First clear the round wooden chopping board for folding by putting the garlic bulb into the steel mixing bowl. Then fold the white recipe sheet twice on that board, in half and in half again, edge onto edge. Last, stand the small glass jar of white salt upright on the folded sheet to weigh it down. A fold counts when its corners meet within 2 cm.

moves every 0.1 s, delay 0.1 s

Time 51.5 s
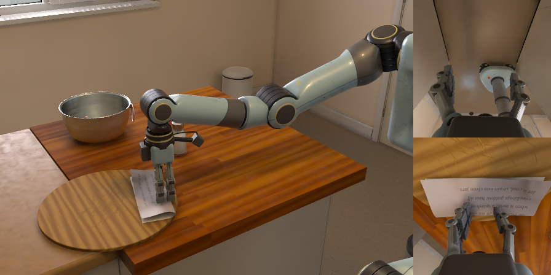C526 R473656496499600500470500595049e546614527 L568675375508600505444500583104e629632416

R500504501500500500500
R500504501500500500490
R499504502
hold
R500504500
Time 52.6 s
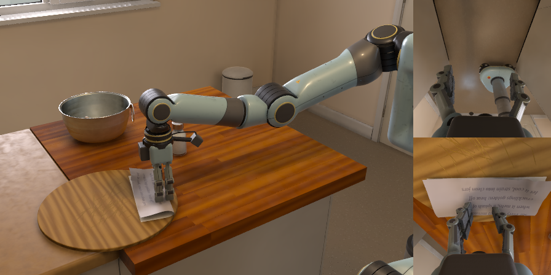C526 R473656496500600500471500596047e545612527 L568675375508600505444500583104e629632416

R500502503501500500505
R500502504
R500502503
R500503502
hold
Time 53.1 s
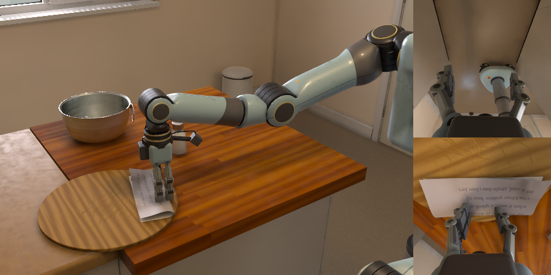C526 R472656497500600501471499596052e545612527 L568675375508600505444500583104e629632416

hold
R500503501500500499500
R500504501499500499500
R499505501499500499500
hold
R499505500500500499494
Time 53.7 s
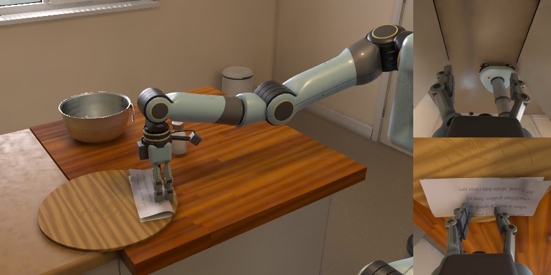C526 R472656497501600499471501596052e545611528 L568675375508600505444500583104e629632416

hold
R499505500500500500490
R500506499500499500496
R500506499
hold
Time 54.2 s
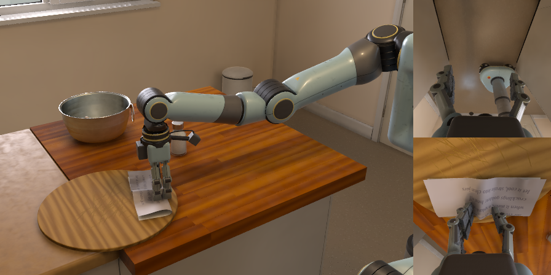C526 R471656497500600499470501596042e544610527 L568675375508600505444500583104e629632416

hold
hold
hold
R500505500499500499492
hold
R499505500499500499490
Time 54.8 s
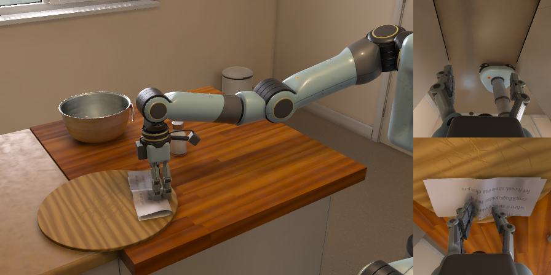C526 R471656497501600499471501596041e544610527 L568675375508600505444500583104e629632416

R500505499499500499492
R500504499
hold
hold
hold
R501505500501499500500
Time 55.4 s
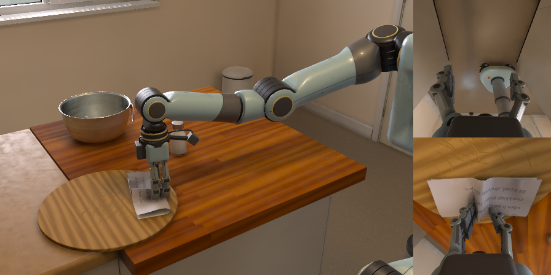C526 R471656497501600498471502596029e544609527 L568675375508600505444500583104e629632416

R500505500
R500505499501499500496
R500505500501500500500
R500505500
hold
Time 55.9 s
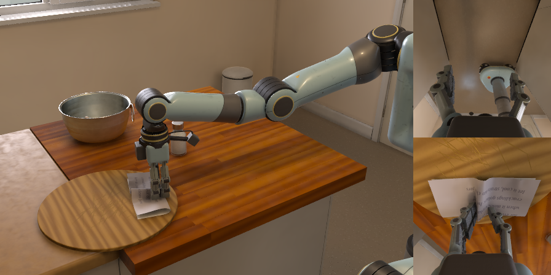C526 R471656496500600500470500595026e544608527 L568675375508600505444500583104e629632416

R500505501501500500494
hold
R500504501500500499500
hold
R500505501
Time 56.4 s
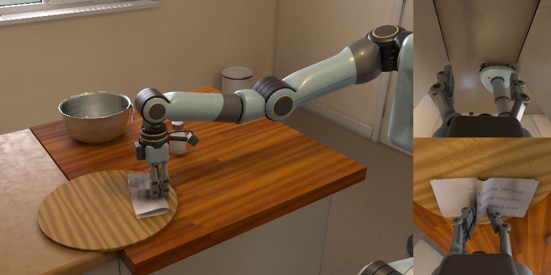C526 R470656496500600499470501595020e544608527 L568675375508600505444500583104e628632416

hold
hold
R500502501501500500497
R499498502
R500494502501500500500
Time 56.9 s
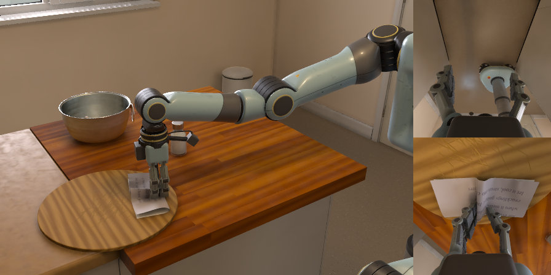C526 R470655497500600500470500595017e544607526 L568675375508600505444500583104e628632416

R500489501501500500495
R501485500
R500484499500500500497
R499485500499500500500
R499484500498500499497
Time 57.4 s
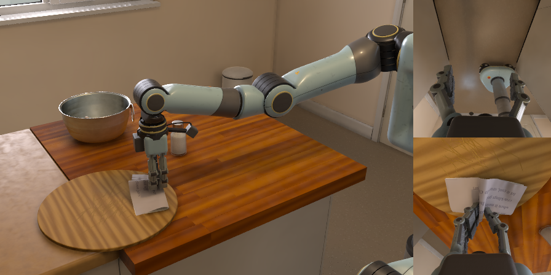C526 R470648497500600500470500595009e543604526 L568675375508600505444500583104e629632416

R499483500496500499500
R500484499494500498500
R500485498492500497500
R499486498490501497500
R499488498488501496500
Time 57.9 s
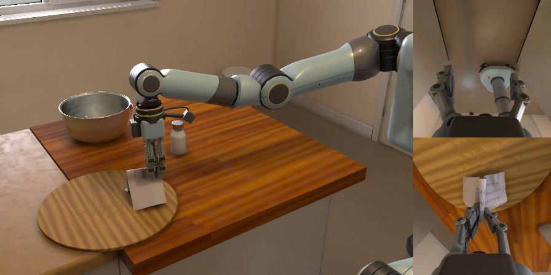C526 R469640496504599488471513595003e541600529 L568675375508600505444500583104e629632416

R500490498487500496500
R500493499492500498500
R501498500497500499500
hold
hold
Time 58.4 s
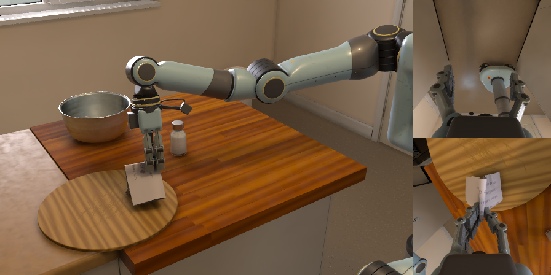C526 R469637495508597476471525592003e540598532 L568675375508600505444500583104e629632416

R501497496493500498500
R502494491485501496500
R503493489482501494500
R504495489482501494500
R503496489482501495500
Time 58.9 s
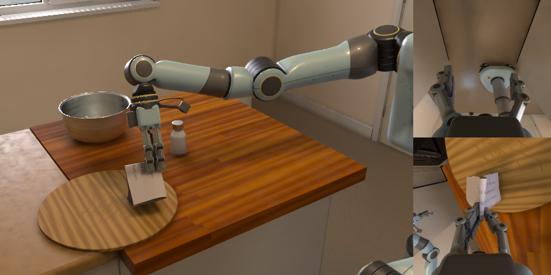C526 R470635491514588454475548584003e539598537 L568675375508600505444500583104e628632416

R503499490482500495500
R502499492481501495500
R502501494481502496500
R501503498482503497500
R500505502483502497500
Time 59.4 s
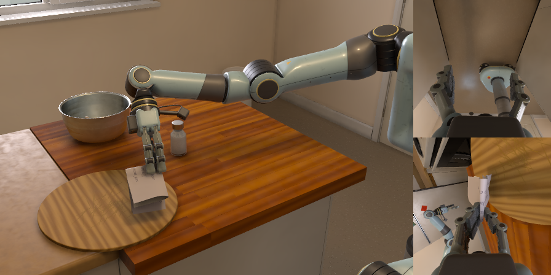C526 R471636487519566427482575563003e539604543 L568675375508600505444500583104e629632416

R498506509486503498500
R496507515490504499500
R494510522495503501500
R493512526499502502500
R493517526504502502500
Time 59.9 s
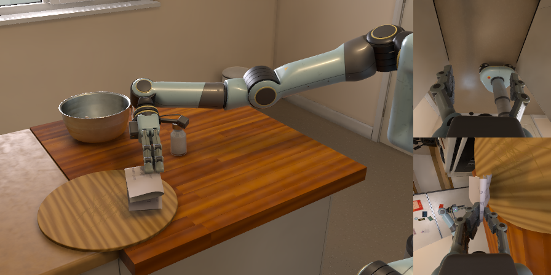C526 R468640496516554417485584552003e539609552 L568675375508600505444500583104e629632416

R494522523507502503500
R496523518510501504500
R498523512513500504500
R499520507515499504500
R499516504516498504500
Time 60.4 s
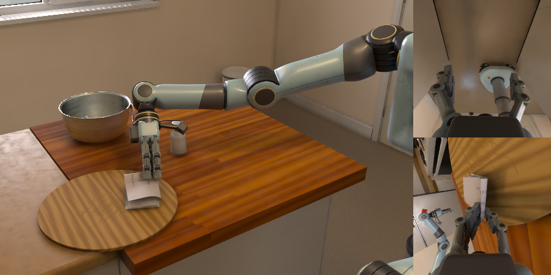C526 R466652504511570429480571567003e540611553 L568675375508600505444500583104e629632416

R499509503515498502500
R500503501512499501500
R500502501510499501500
R500502502511498502504
R500503503514498502500
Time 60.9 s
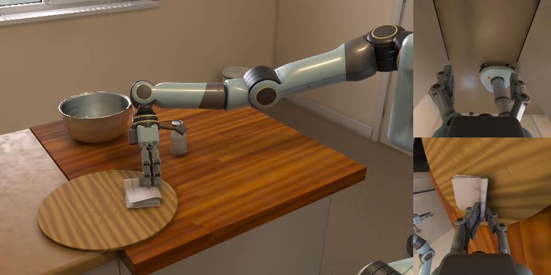C526 R466655505510584447476553581004e539608547 L568675375508600505444500583104e629632416

R500504503517499503506
R499503504519499503500
R499503505520499503507
R499502506520499504500
R499502507519499504512
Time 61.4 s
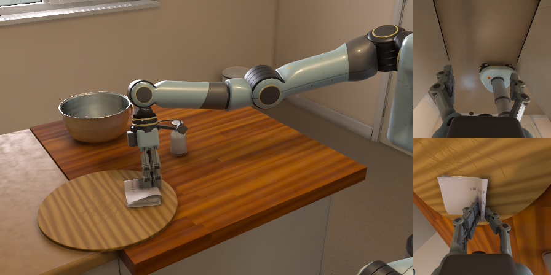C526 R465656507505598479472521594014e540605538 L568675375508600505444500583104e628632416

R498500507518499504500
R499500506516500504518
R500501504512500503500
R500502501507500502500
hold
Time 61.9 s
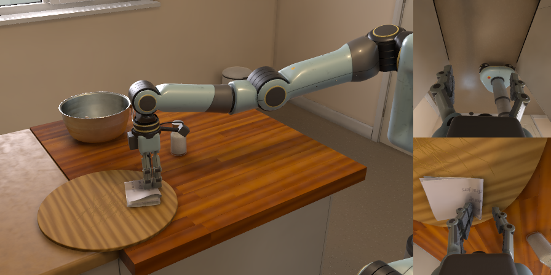C526 R464655510499600503472496596043e541603532 L568675375508600505444500583104e628632416

R501503500
hold
hold
R501501499507500502500
R502499497514499505496
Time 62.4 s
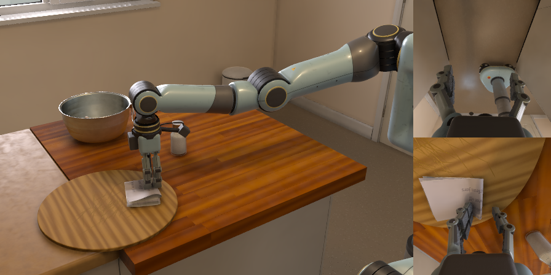C526 R464655510497600507472492596043e541604531 L568675375508600505444500583104e629632416

R502499495517499507500
R503499494517499507489
R503499494516499507500
R502499495515499507490
R502500495514499506500
